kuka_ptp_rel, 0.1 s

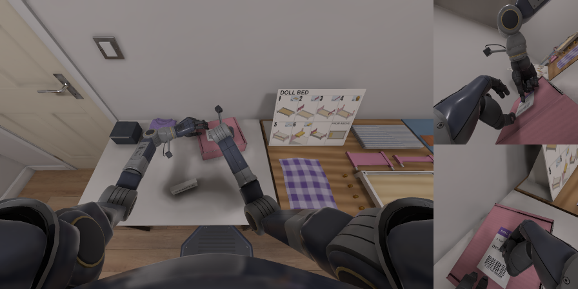R joints -33 28 8 71 -27 -69 112, 596 -11 863, 45 49 -75, 39 -86 -33, 0, tips 21 44 80, 18 43 123, 6 44 74, -10 40 66, -22 39 60. L joints 31 35 -45 47 120 -68 -118, 581 70 902, 40 -69 -60, -8 63 -77, 42, tips 15 -18 124, 23 -75 125, 6 -75 125, -10 -40 66, -22 -39 60. Torso joints 638. Base. Head 0 56. Camera 101 1 1487, 56 0 -83, 0 -100 0

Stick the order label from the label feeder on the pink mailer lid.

R: PTP_REL {A1 0.03, A2 0.27, A3 0.01, A4 0.34, A5 0.08, A6 -0.51, A7 -0.32}
R: SET_index({index_x -1.1, index_y 1.3, index_z 0.1})
L: PTP_REL {A1 2.32, A2 0.16, A3 -2.22, A4 1.10, A5 0.82, A6 -0.26, A7 0.46}
L: GRIP(42.5)
L: SET_index({index_x 0.0, index_y -0.9, index_z 0.0})
